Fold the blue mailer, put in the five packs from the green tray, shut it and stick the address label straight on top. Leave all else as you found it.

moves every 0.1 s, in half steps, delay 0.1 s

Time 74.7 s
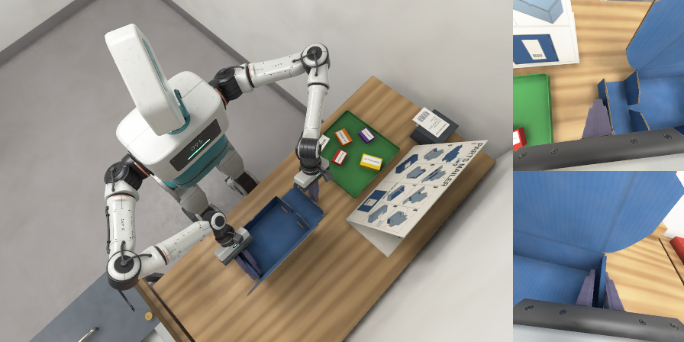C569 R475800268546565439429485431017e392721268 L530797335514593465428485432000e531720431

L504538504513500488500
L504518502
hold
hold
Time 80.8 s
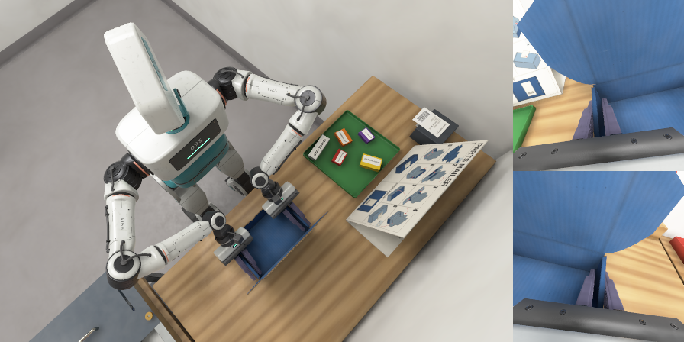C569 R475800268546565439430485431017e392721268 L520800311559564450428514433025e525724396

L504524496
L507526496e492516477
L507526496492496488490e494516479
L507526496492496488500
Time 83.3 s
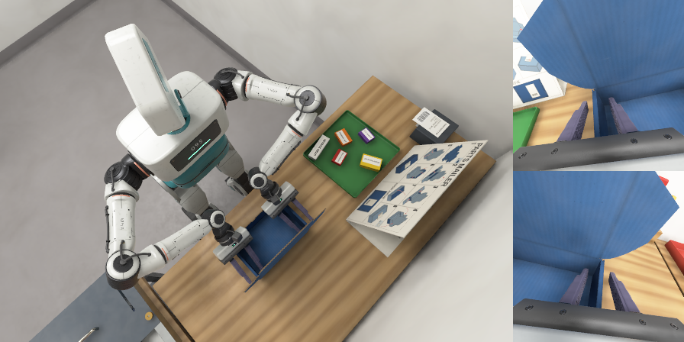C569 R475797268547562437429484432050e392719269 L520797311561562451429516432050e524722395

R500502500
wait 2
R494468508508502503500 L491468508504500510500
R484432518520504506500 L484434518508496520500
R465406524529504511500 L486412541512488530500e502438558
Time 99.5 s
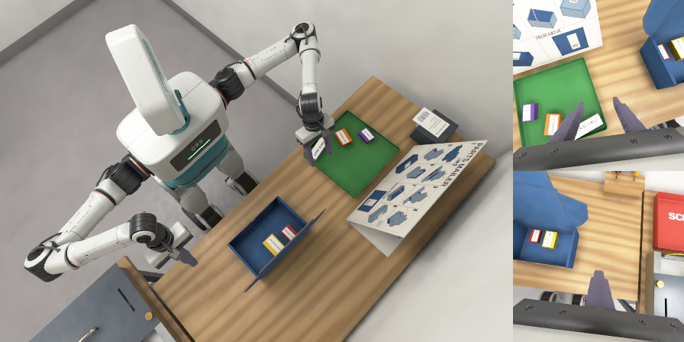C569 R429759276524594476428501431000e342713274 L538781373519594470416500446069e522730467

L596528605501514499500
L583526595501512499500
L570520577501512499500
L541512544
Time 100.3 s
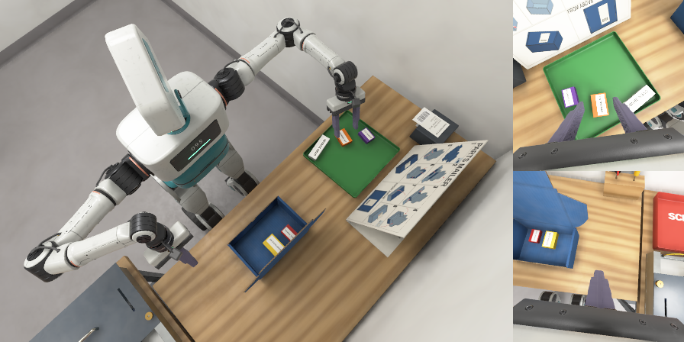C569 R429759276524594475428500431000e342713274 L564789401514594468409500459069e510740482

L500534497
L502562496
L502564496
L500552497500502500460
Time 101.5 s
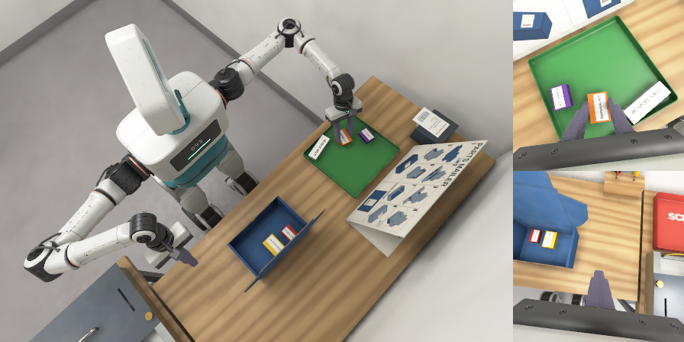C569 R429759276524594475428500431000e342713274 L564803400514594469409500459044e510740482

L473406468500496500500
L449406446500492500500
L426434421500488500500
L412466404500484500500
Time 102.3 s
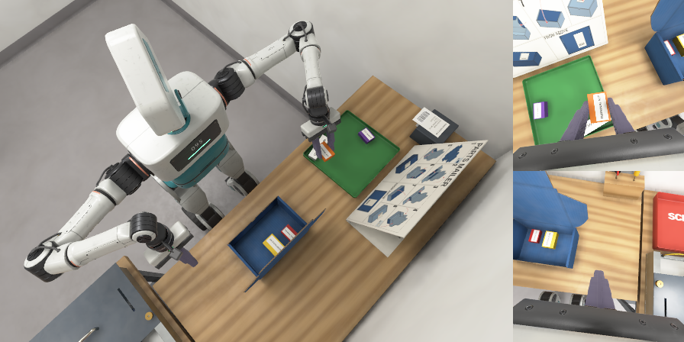C569 R429759276524594475428500431000e342713274 L538778372520594472417501445044e523728465

L407490395499486501500e528442375
L406490394499488501500e516444365
L407492392499490501500e500448360
L411494391497492500500
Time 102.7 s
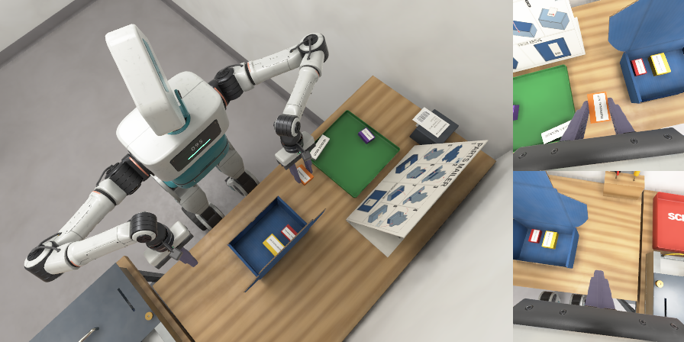C569 R429759276524594475428500431000e342713274 L517776349522594475423501436044e529715436

L413502390497494500500
L419512393
L443538413497498503500
L469556438497498503500
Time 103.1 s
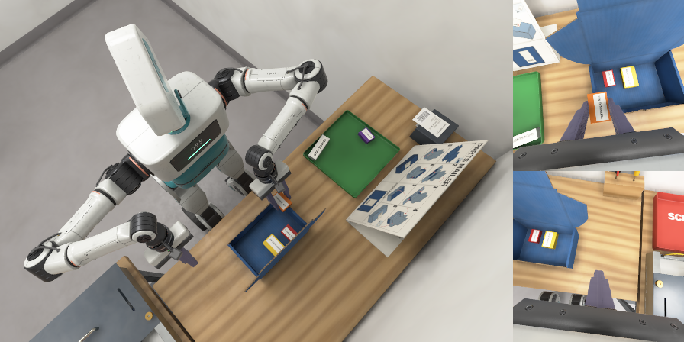C569 R429759276524594475428500431000e342713274 L497777325524594476426502433044e523708404

L490540469e490510469
Le496500493
hold
L501500501
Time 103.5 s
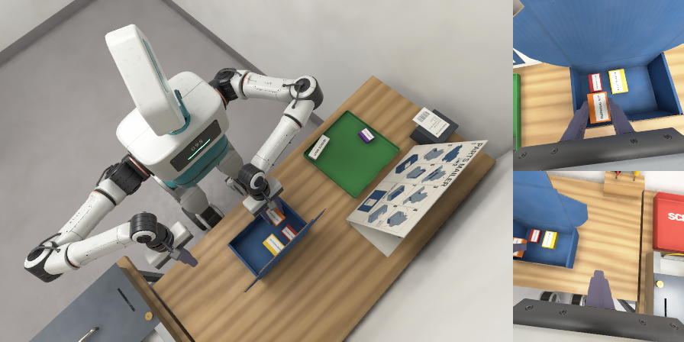C569 R429759276524594475428500431000e342713274 L493785317523594475427500432044e520711395

L500508500
L500544500
L500582500
L500586500
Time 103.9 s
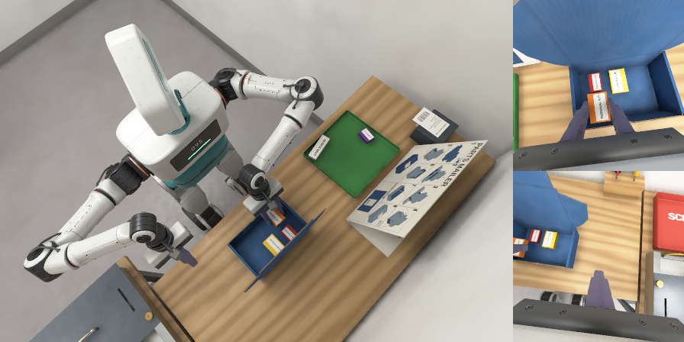C569 R429759276524594475428500431000e342713274 L493789317523594475427500432044e521713394

L500568500499498499512
L499536501
L500512503500500500500
hold
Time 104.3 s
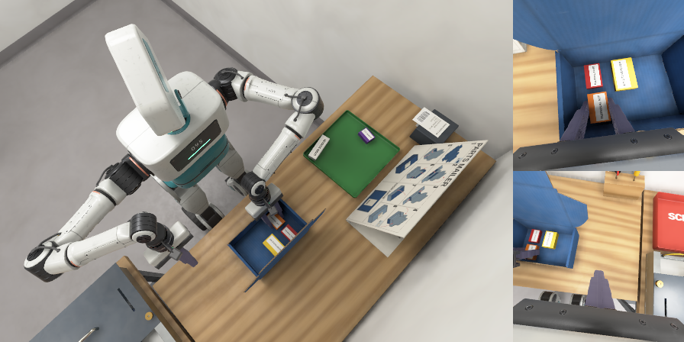C569 R429759276524594475428500431000e342713274 L493804317524594475427500431044e522720391

hold
hold
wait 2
L500492500
L497454497
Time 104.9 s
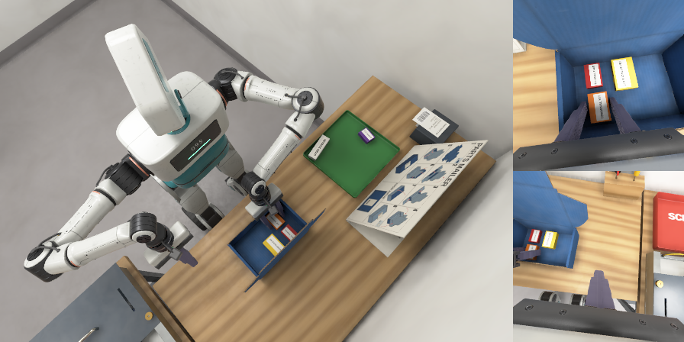C569 R429759276524594475428500431000e342713274 L493804317524594475427500431056e522720391

L497412500
L509388516e499442540
L530386535500500500493
L563420561500502500500
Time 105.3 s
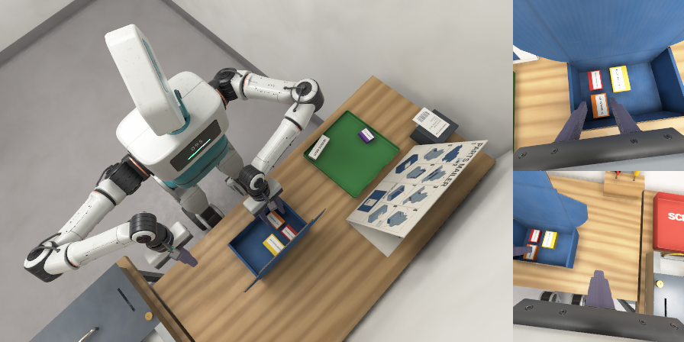C569 R429759276524594476428500431000e342713274 L494787318524594475427500431056e521712396

L592462584
L607492594503502500500
L609504595503504500500
L606512595503504500500e511538632
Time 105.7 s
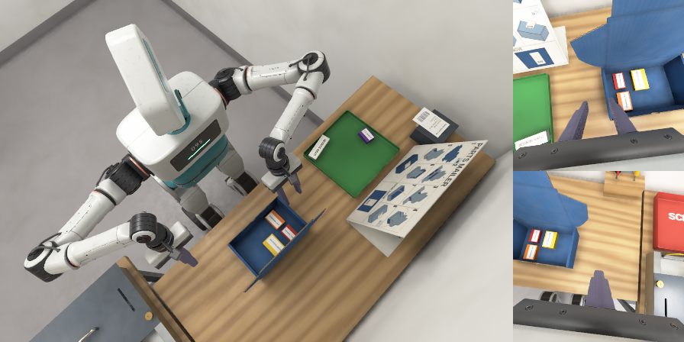C569 R429759276524594476428501431000e342713274 L512776335523594474426500433049e528712421

L606514595501504499500e497538626
L607516594501506499500e489548614
L607518594501508499500e480546604
L607520594501508499500
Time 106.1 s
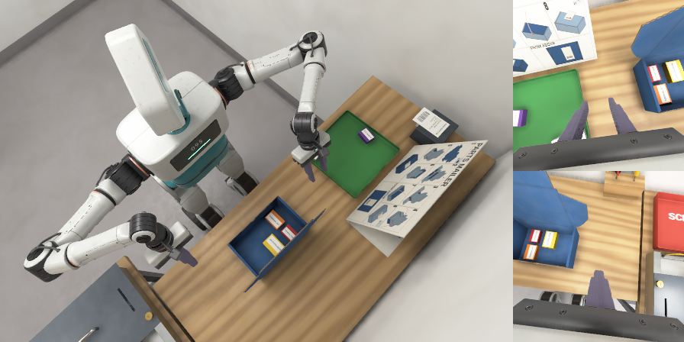C569 R429759276524594476428501431000e342713274 L535778356522594473423500436049e528722449

L607520594501506499500
L607522594501506499500
L607520594501508499500
L607518594501508499500
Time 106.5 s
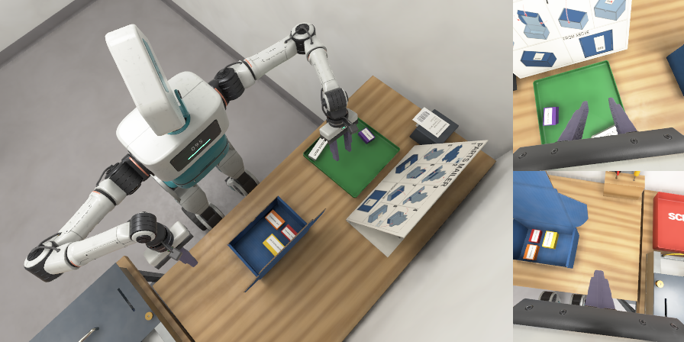C569 R429759276524594476428501431000e342713274 L559783377520594472420500440049e522731466

L603520592501508499500
L592518581501508499500
L574514565
L541508535500502497500
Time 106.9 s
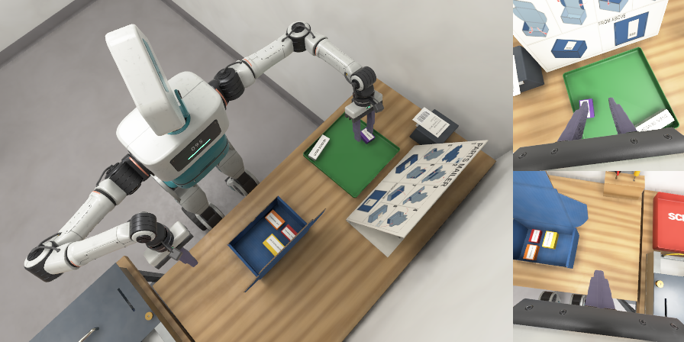C569 R429759276524594475428500431000e342713274 L582787397518594471416499446049e519735471

L514502509
L501498499501500499500
hold
hold
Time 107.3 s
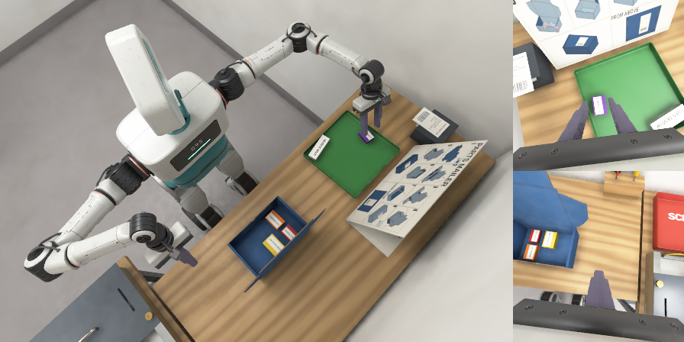C569 R429759276524594475428500431000e342713274 L587788402518594471415500447049e519735471

L502536493500500500503
L503568489e502504496
L505572490e503500494
L503554492499500499460
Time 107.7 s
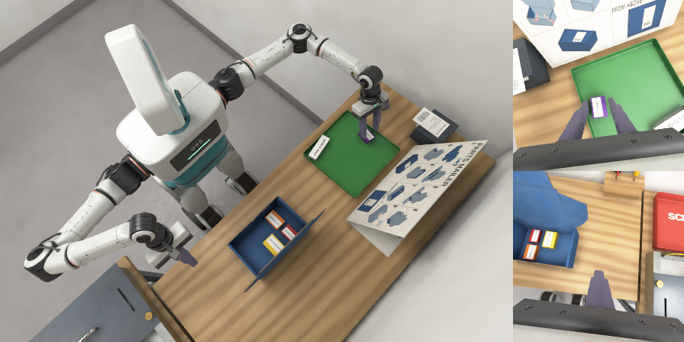C569 R429759276524594475428500431000e342713274 L587796401518594471415500447049e520735471

L500530494500500500460
L500510497500500500460
L501500499500500500460
L500492500500500500490
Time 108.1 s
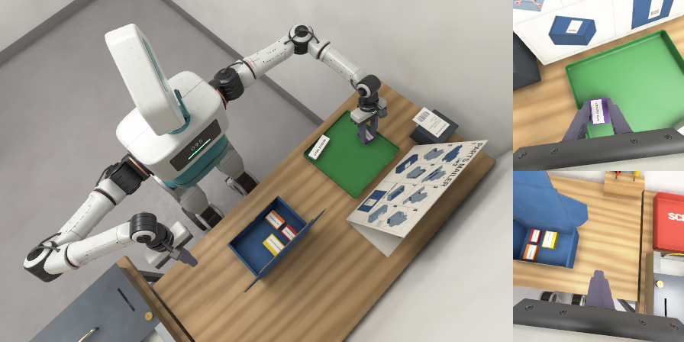C569 R429759276524594475428500431000e342713274 L588803399518594471415500447039e521736470

L499460499500500500490
L490424493499498499490
L466406472
L441406449501496501500
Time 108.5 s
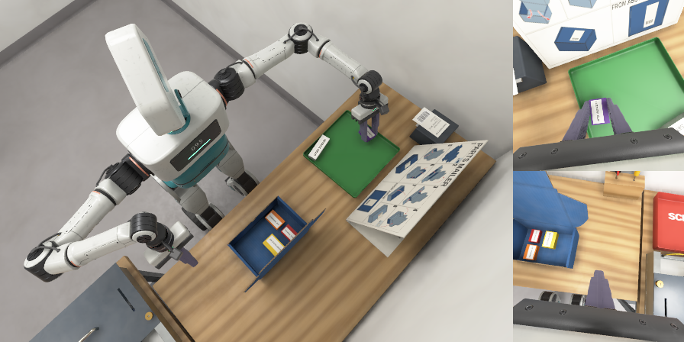C569 R429759276524594475428500431000e342713274 L587795398519594471416500446039e520735470

L418436424501494501500
L402468411500492500500
L394484405500492500500e515476469
L391490405500492503500
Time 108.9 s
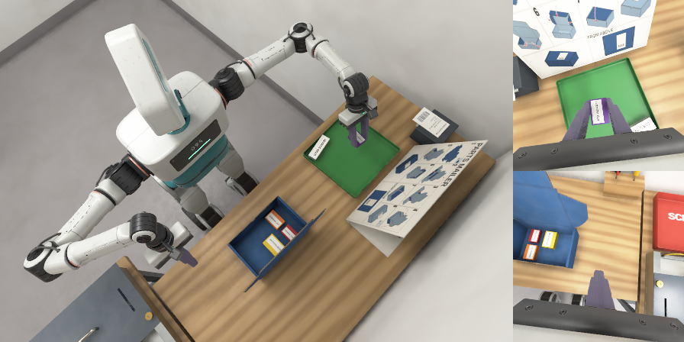C569 R429759276524594475428500431000e342713274 L570780383521594472418501442039e522732467

L391490405500492503500
L393492406499494501500
L393490406499494501500e522460416
L391492405500492503500e519454400
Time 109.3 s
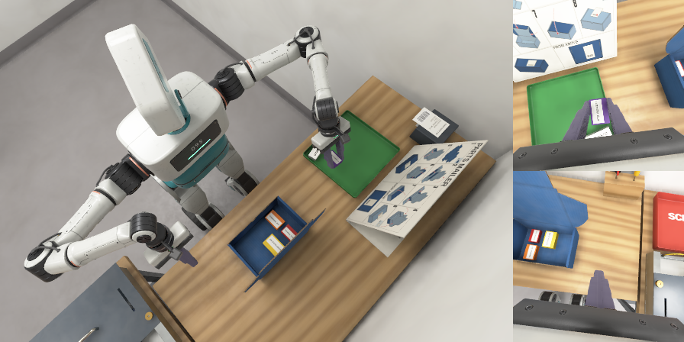C569 R429759276524594475428500431000e342713274 L546778363523594474422501437039e527725455

L393492406499494501500e511454391
L391492407499496501500e501456384
L390492409499496501500e490458378
L390496409e477464373
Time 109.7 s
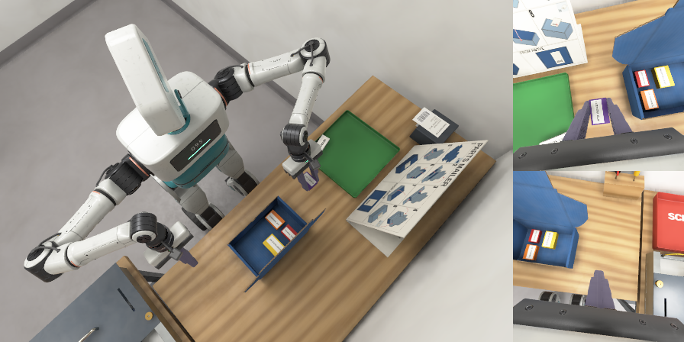C569 R429759276524594475428500431000e342713274 L522776342523594475425501434039e529714430

L391496407499498501500
L391498407
L390504409
L397514410497500500500
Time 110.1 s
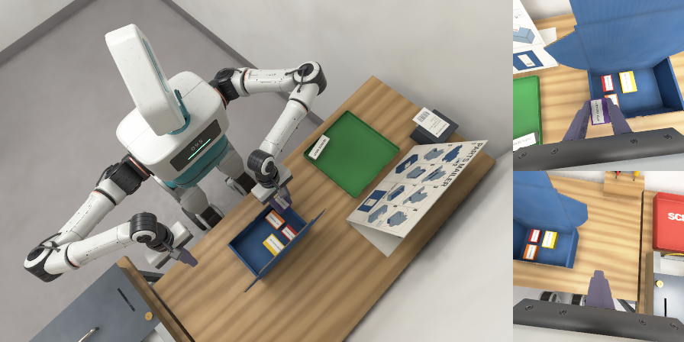C569 R429759276524594475428500431000e342713274 L498775321524594476427501432039e522707401

L426538427
L456556448499500501500e467520441
L482540473
hold
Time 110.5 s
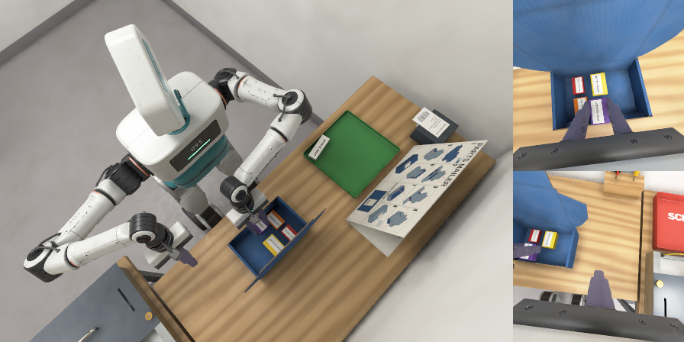C569 R429759276524594475428500431000e342713274 L480783306524594476427501432039e510709381

hold
L503500500
hold
hold
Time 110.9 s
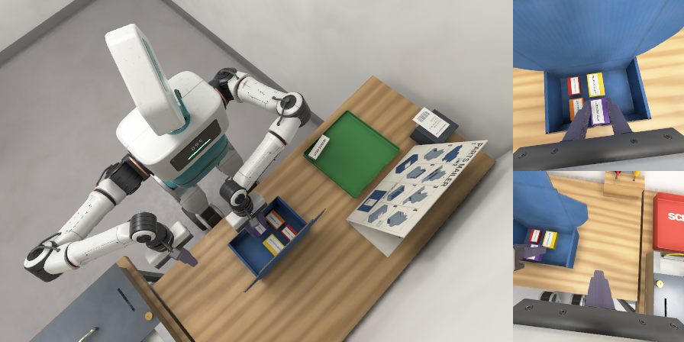C569 R429759276524594475428500431000e342713274 L480785305523594475427500432039e510710380

L501544501
L501586499
L500590500
L500566500499500499512
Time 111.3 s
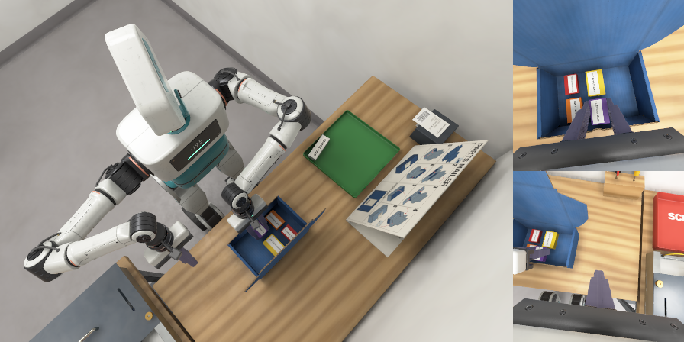C569 R429759276524594475428500431000e342713274 L480794304523594475427500432039e510714378

L500536500
hold
L500500500
hold
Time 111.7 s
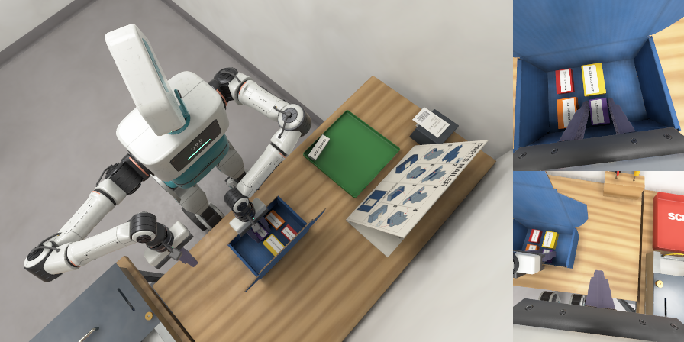C569 R429759276524594475428500431000e342713274 L480804304524594475427500432051e511719376

hold
L500492500
L499454501
L500412506
